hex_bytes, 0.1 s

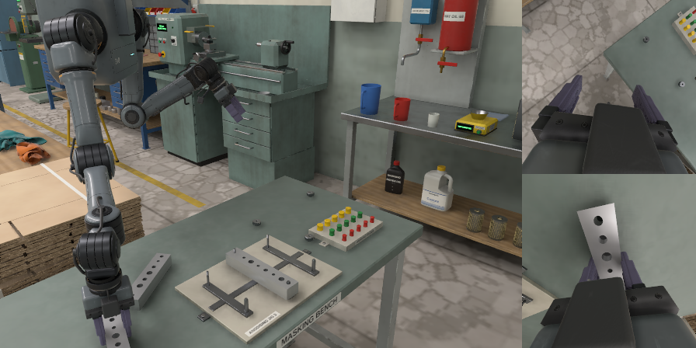R -326 674 729, 0 100 0, -90 0 -43, 42. L -89 441 1623, 56 83 -3, -5 0 -100, 94. Base. Camera 1526, -1 39 92, 100 2 0

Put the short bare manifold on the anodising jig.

7F472B7208048017B0B1B800800800800800800000800800800
